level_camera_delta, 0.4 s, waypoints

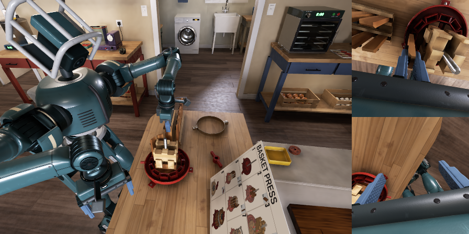R -196 500 261, 1 100 0, -83 1 -55, 106. L -46 532 615, 0 100 1, -12 1 -99, 11. Base. Camera 1504, -1 61 80, 100 2 0

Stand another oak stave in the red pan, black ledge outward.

R500500500 L499506495500500500489 B500500500
